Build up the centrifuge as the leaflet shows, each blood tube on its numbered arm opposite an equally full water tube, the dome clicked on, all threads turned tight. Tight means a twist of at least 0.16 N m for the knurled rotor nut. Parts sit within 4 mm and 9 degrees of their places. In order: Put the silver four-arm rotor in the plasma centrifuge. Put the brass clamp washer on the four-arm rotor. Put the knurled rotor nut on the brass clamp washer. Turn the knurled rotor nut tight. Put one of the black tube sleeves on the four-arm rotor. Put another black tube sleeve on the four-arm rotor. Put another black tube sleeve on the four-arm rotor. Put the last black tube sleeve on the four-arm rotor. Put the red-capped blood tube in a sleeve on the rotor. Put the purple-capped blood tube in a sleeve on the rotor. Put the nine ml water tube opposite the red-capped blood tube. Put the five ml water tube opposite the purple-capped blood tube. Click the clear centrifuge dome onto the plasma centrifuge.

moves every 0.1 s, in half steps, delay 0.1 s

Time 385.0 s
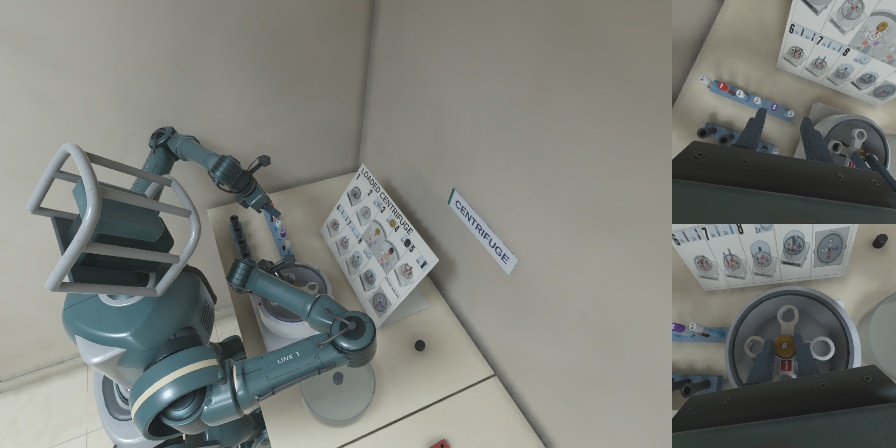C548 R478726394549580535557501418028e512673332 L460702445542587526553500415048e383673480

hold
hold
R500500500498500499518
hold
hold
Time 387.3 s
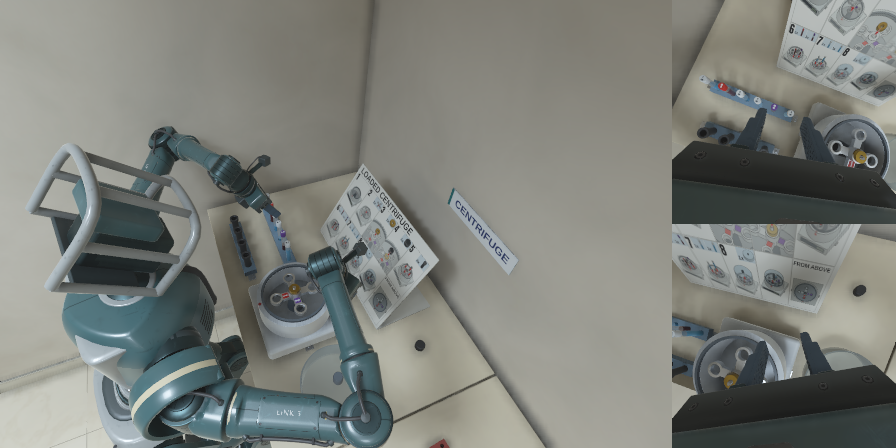C548 R516712385521593530582500442046e516673294 L460702445542587526553500415048e383673480

R597504472483474510500
R595504471483474507500
R595502471481474506500e503490527
R595502471481474506500
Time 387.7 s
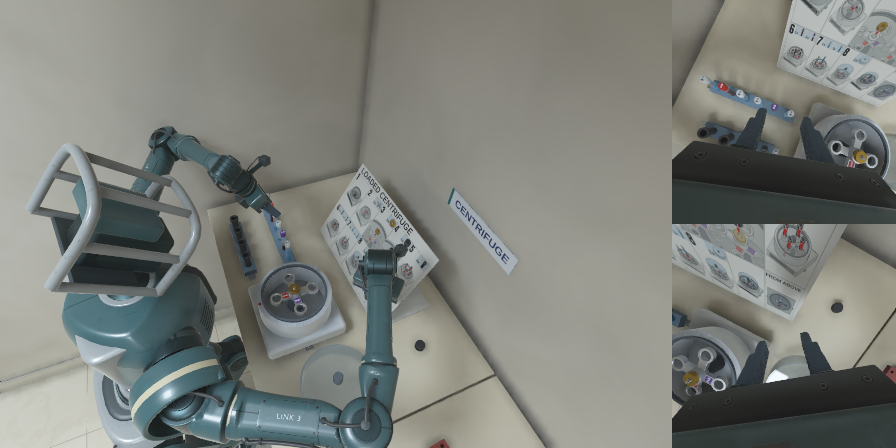C548 R537713379509597520591500459046e516673296 L460702445542587526553500415048e383673480

R597502472482474505500
R595506471482474505500
R591510473482476505500
R576524477484480501500
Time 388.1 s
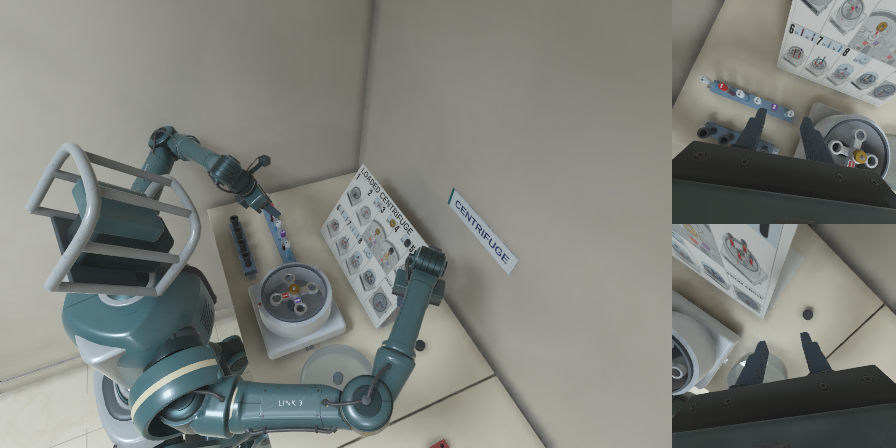C548 R557713373501600508597501477046e517672308 L460702445542587526553500415048e383673480

R557548484487484501500
R537570489491490499500
R518590495
R507600497498498499500
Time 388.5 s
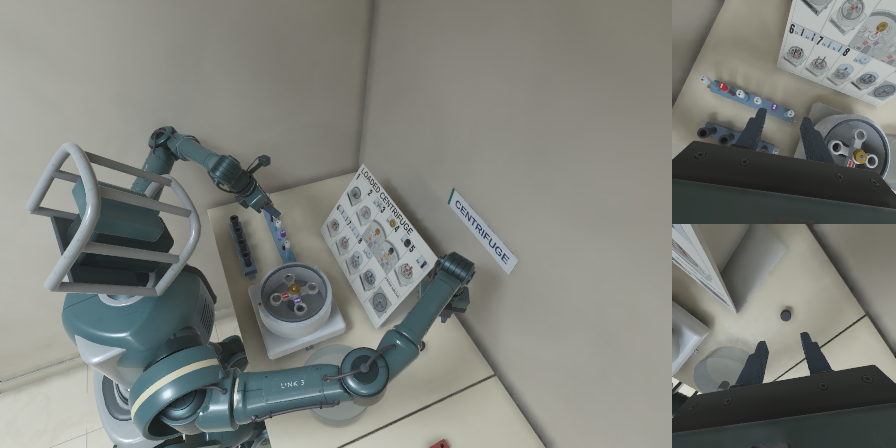C548 R568724370500600500599500486046e517677315 L460702445542587526553500415048e383673480

R501602498
R500592500
R497574501
R500552500
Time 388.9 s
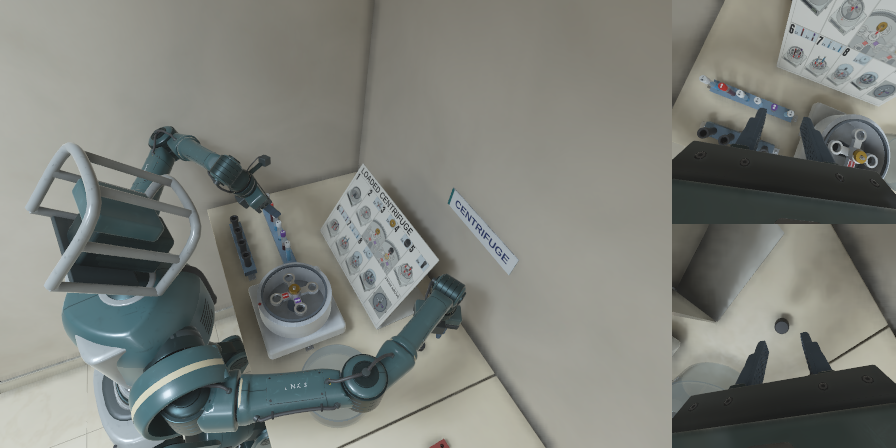C548 R568745370499600500599501487046e516686316 L460702445542587526553500415048e383673480

R500528500
R500514500
hold
hold
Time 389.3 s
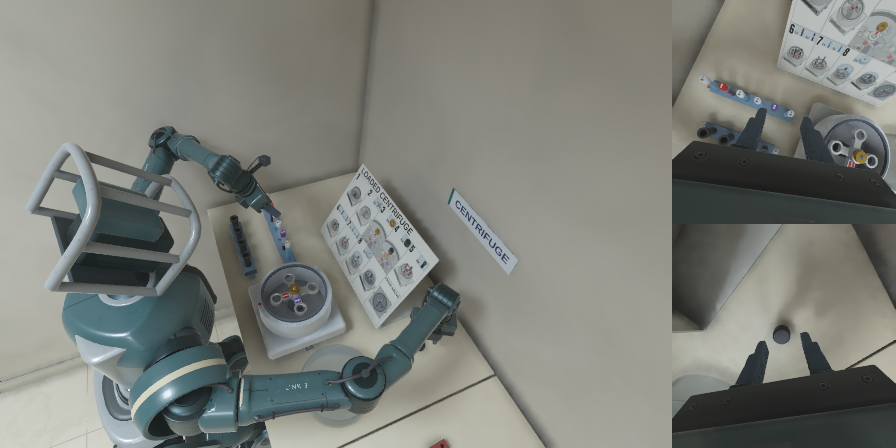C548 R568751370500600500599500487046e516688316 L460702445542587526553500415048e383673480

R500500500
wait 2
R498506499
R497514498
R496524499
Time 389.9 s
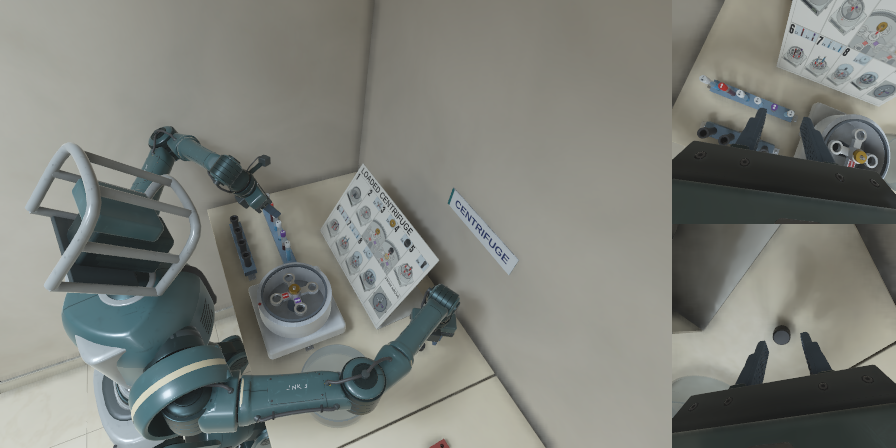C548 R568752370500600500599500487046e516689316 L460702445542587526553500415048e383673480

R494530498
R494530498
R498528499
R500522500
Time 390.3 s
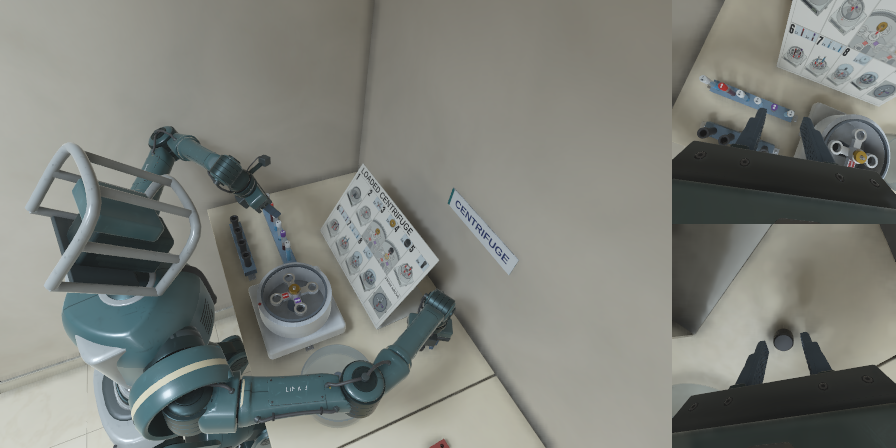C548 R567758370500600500599500487046e516692316 L460702445542587526553500415048e383673480

R500512500
R500504500
hold
hold
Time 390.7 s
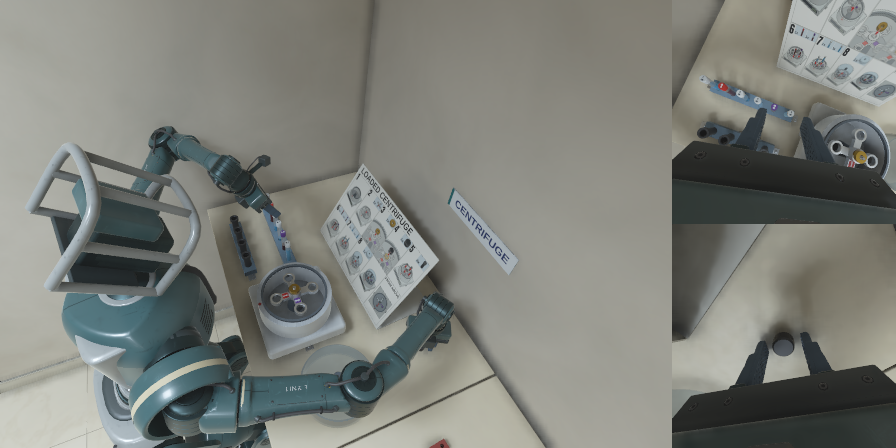C548 R567760370500600500599500487046e516693316 L460702445542587526553500415048e383673480

hold
R500500500500500500460
R500500500500500500460
R500500500500500500460
R500500500500500500464
hold
